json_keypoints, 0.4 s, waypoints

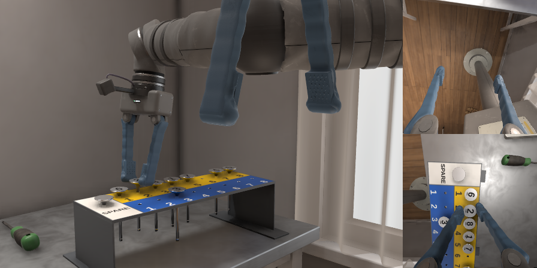R 663 -311 141, 6 18 -98, 95 -31 0, 31. L 338 43 308, 0 0 -100, -48 -88 0, 124. Camera 270 425 336, 34 -93 -14, -94 -34 0
{"right": {"points": [656.0, -333.3, 258.3, 638.9, -303.3, 140.6, 687.0, -318.9, 140.5]}, "left": {"points": [338.2, 43.4, 427.8, 303.5, -19.9, 308.0, 372.6, 106.4, 307.7]}}

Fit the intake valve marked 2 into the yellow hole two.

{"right": {"points": [655.2, -333.7, 248.2, 629.8, -300.3, 130.5, 696.1, -322.0, 130.7]}, "left": {"points": [339.0, 43.0, 427.9, 304.4, -20.3, 308.0, 373.4, 106.0, 307.8]}}
